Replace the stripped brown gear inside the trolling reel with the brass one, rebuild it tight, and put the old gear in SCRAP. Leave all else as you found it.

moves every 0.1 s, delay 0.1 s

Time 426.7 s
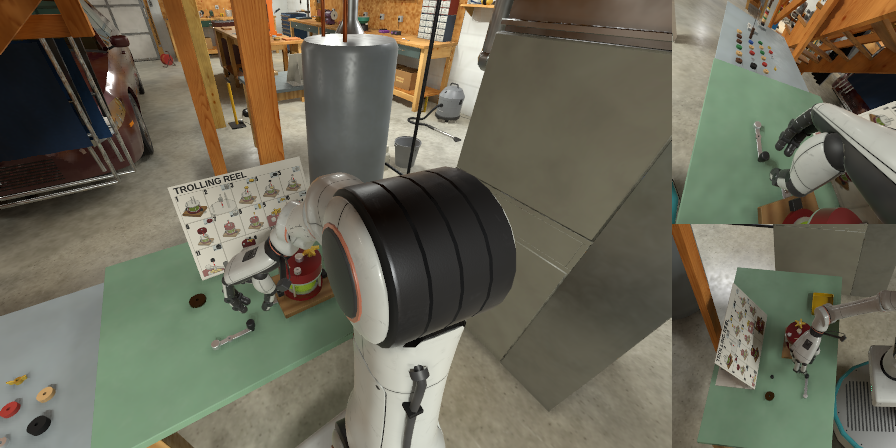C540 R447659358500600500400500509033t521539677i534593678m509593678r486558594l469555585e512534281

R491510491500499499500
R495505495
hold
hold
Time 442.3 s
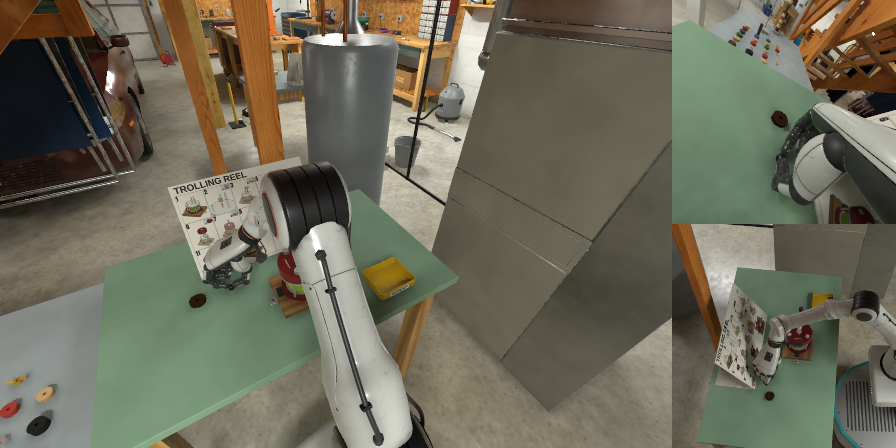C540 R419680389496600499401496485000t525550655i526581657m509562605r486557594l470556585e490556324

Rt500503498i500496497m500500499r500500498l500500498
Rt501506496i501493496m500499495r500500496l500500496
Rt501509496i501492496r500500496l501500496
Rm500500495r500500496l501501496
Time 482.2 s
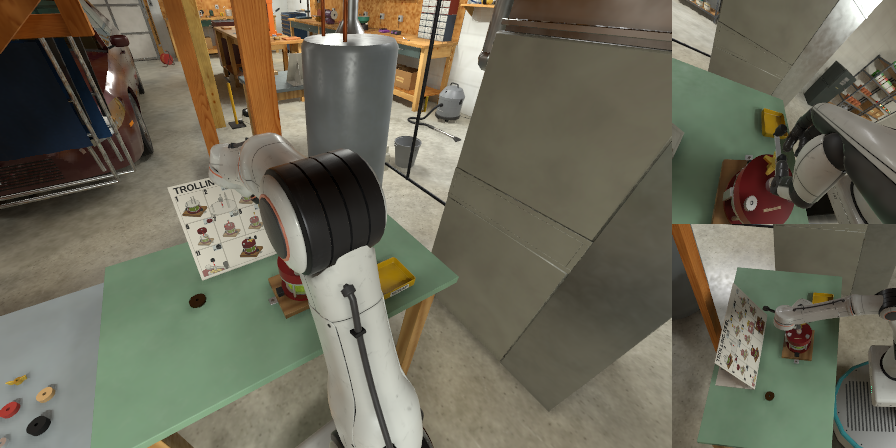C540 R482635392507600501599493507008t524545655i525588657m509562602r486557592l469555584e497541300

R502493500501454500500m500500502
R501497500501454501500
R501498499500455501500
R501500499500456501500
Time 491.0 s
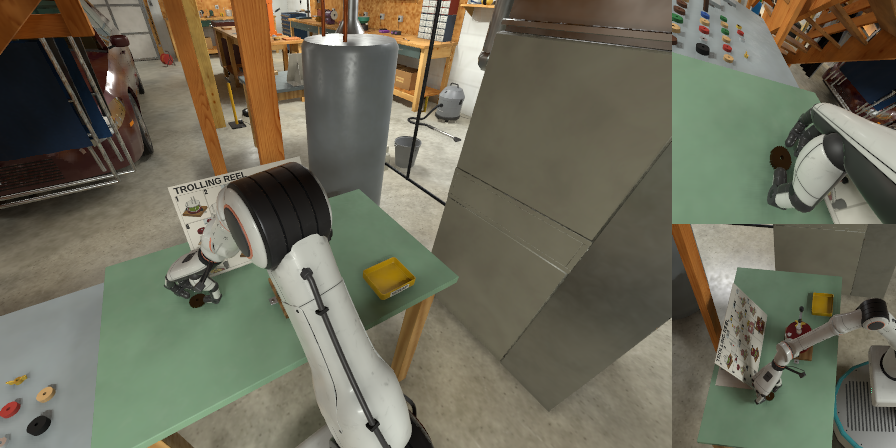C540 R398680377498600501402498520024t524535654i523599656m509562606r486557594l470555584e484550312

Ri501495500
Rt500498500i500499500
Rt499501499i500496499m500500498r500500498l500500499
Rm500500496r500501497l500501497
Rt500504499i500495498m500500496r500501496
Rt501505499i501495498m500500496r500501496l501501497
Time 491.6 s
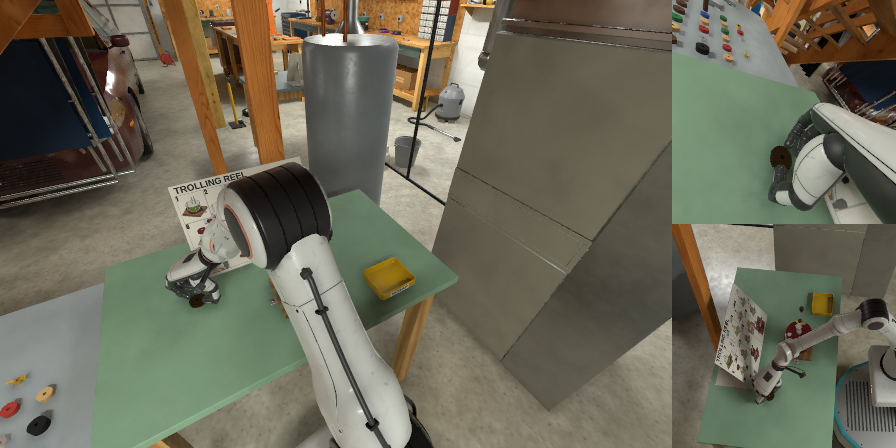C540 R398680377498600501402498520020t524537654i524595657m509562603r486557592l470556583e484550312

Ri501494498m500500496r500501496l501500497
Rt501506498m500500496r500501497l500500497
Rt500507498i501493498m500500497r500501497
Rm500500498l500501498
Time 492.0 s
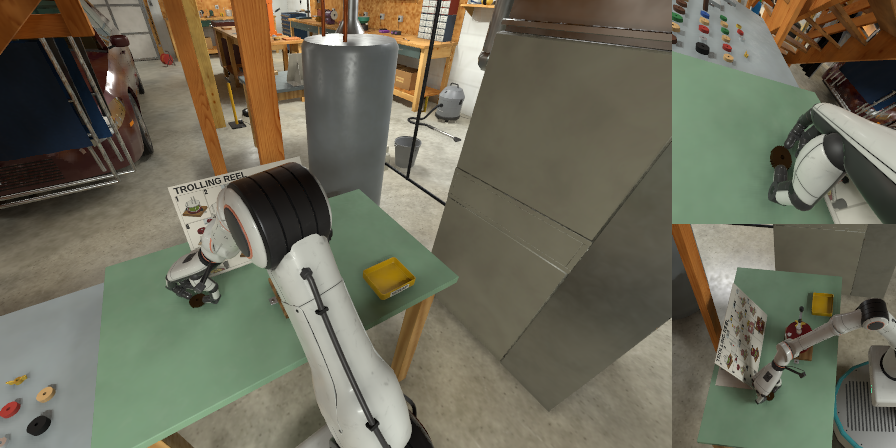C540 R398680377498600501402498520020t524537655i524595657m509562598r486558587l470557579e484550312

R501498499t500508498i501492497m500501498r500501498l501501498
hold
R501497500t501510497i502490496m500500498r499501498l500501498
R501496500
R502495500t501511496i502489496m500500497r500501498
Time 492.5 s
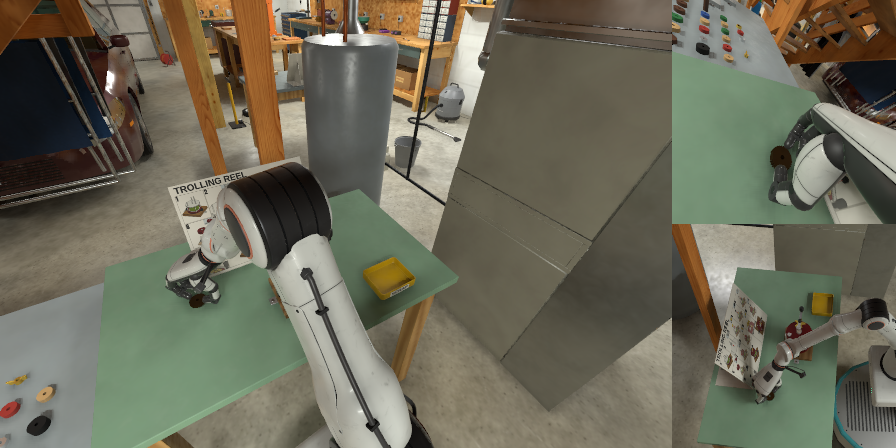C540 R398680377498600501402498520020t524537655i524595657m509563595r486560584l469558576e484550312

R506491501
R513486502t501512496i502488495m500501498r500501498l501500498
R522478503
R530472504t501513495i502487494m500501498r499501498l500501498
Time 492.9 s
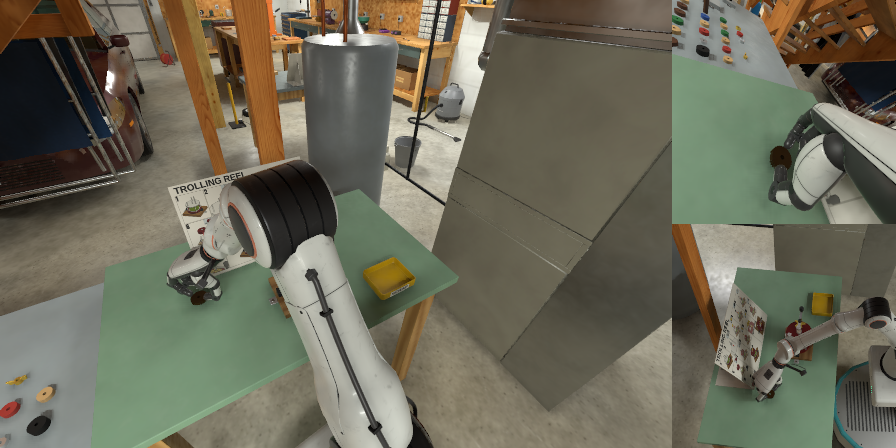C540 R401676378498600501402497521020t524537655i524595657m509563592r486560582l469558575e486548310

R534468505499499499500
R536466505
R537465506
R536466506
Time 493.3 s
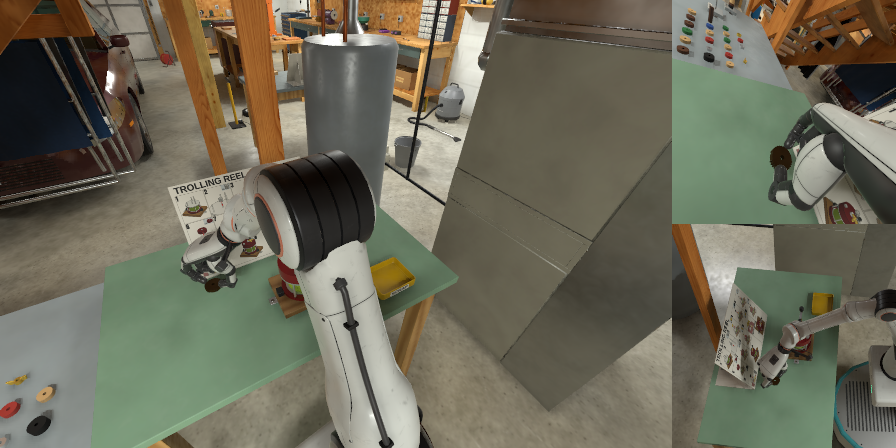C540 R415663380497600501402497520020t524537655i524595657m509564590r485561580l469559573e496542304

R537465506
R537464506
R537465506
R537465506499499498500
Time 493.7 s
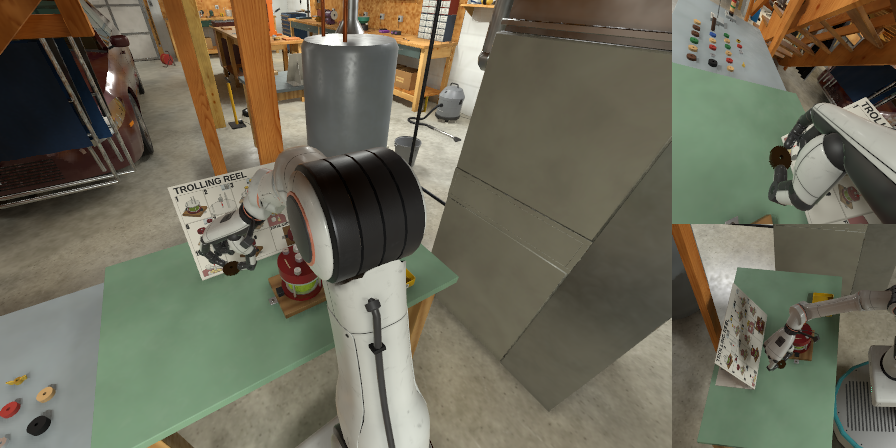C540 R430648383497600501402497520020t524537655i524594657m509564590r485561580l469559573e504538296

R537464506
R537465506
R537464506
R537466506
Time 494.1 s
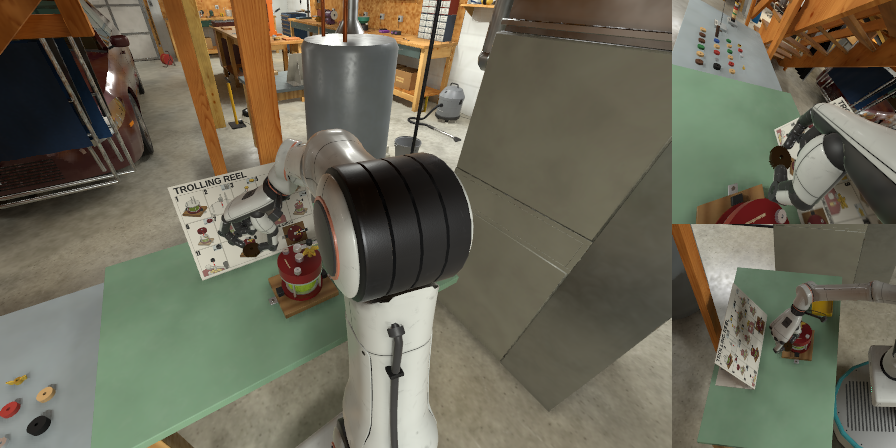C540 R447632386498600501402498519020t524537655i524594657m509564590r485561580l469559573e510536289

R540468507499500498500
R541475507
R543483507499499498500
R542492507
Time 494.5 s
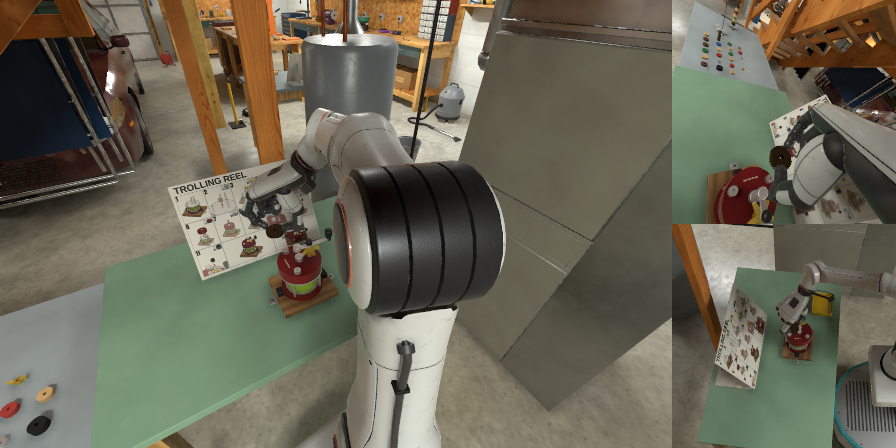C540 R464619389498600501402498519020t524537655i524594657m509564590r485561580l469559573e513535286

R532498505
R523499504
R520499502
R522499502
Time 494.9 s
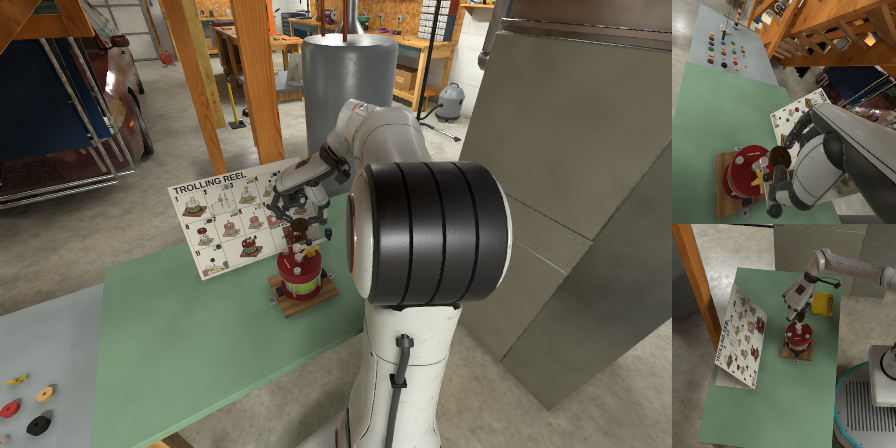C540 R478617391499600501402499518020t524537655i524594657m509564590r485561580l469559573e515535287

R532500502
R541501503
R548506504499499500500
R549512504
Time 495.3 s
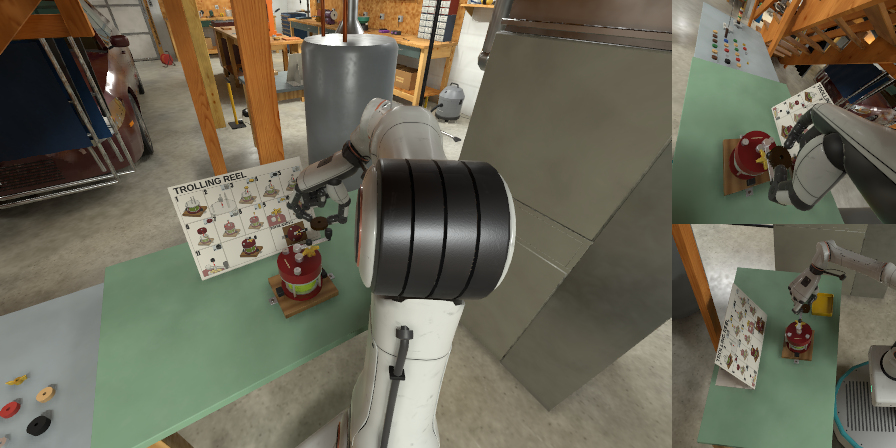C540 R492618392499600501402499518020t524537655i524594657m509564590r485561580l469559573e517536289

R547522504
R542530503500500500500
R539535503
R537536503
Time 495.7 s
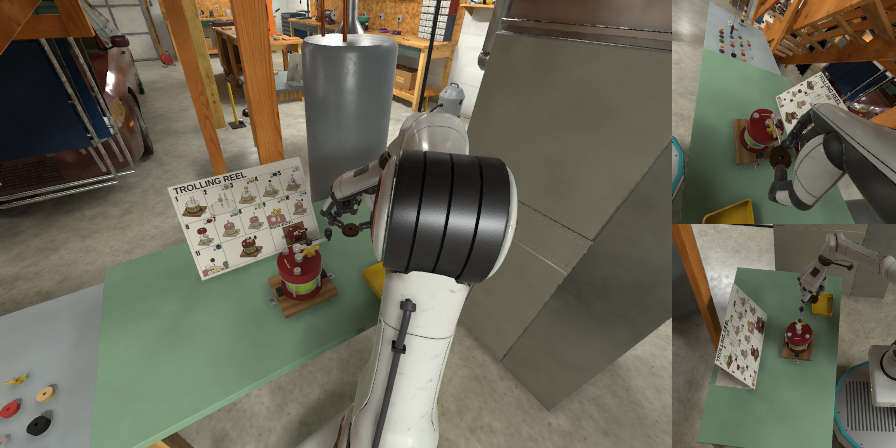C540 R512627394498600500402498517020t524537655i524594657m509564590r485561580l469559573e521537296

R536536503500499499500
R536536502
R535535502
R531531502500500500500
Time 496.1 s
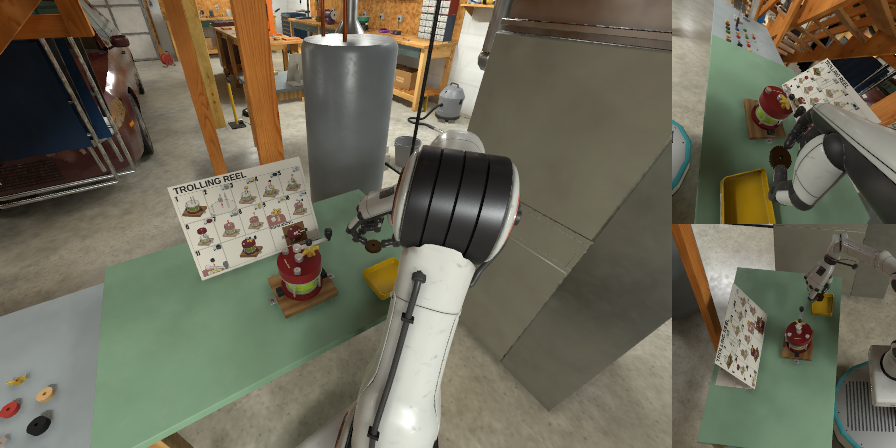C540 R529643395497600500401497517020t524537655i524594657m509564590r485561580l469559573e528541305

R524524501
R516516501
R508507500
hold
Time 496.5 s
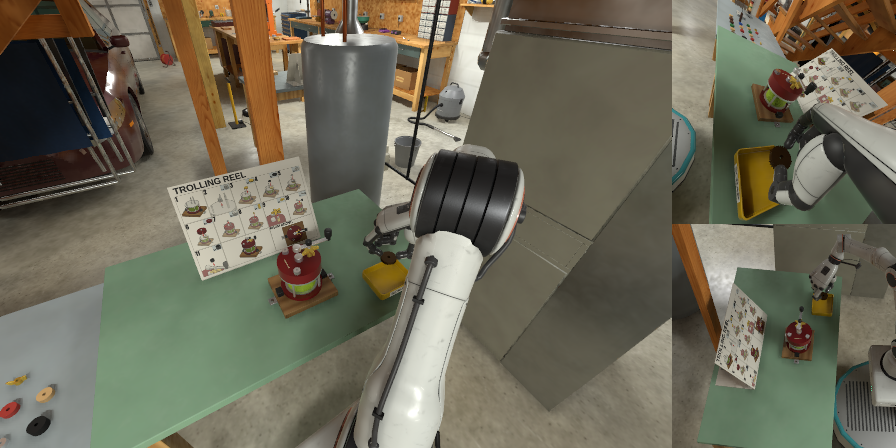C540 R539655396496600500401497517020t524537655i524594657m509564590r485561580l469559573e534546312

hold
hold
R499499499
hold
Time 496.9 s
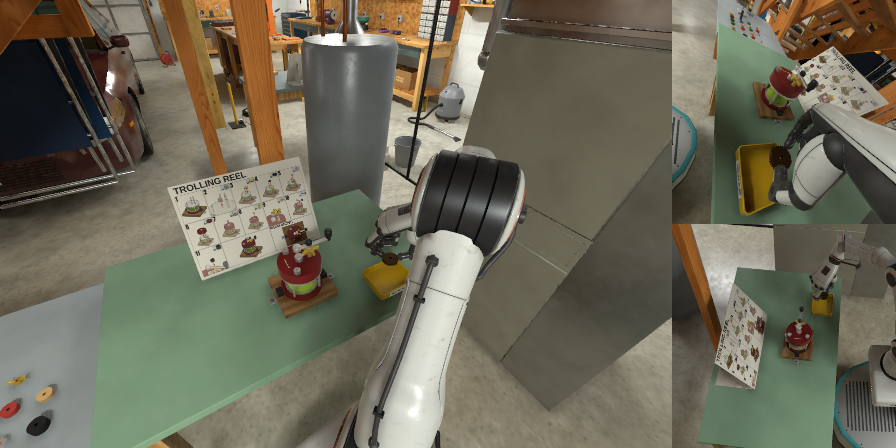C540 R540655396497600500401497516020t524537655i524594657m509564590r485561580l469559573e535546312

hold
R498499499
hold
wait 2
R499507500
